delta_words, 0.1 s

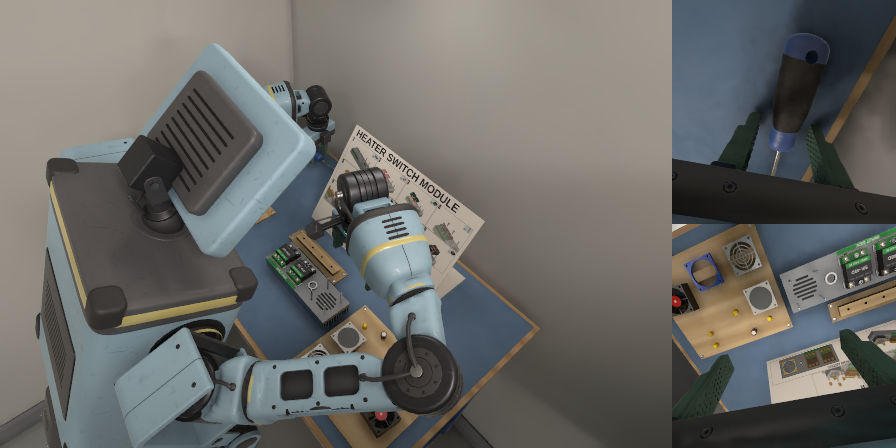R 64 735 519, 0 100 0, -53 0 85, 110. L -25 963 1102, 0 100 0, 68 0 73, 48. Base. Camera 973, 3 76 64, 100 -4 0

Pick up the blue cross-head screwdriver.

L right 0 B500500500
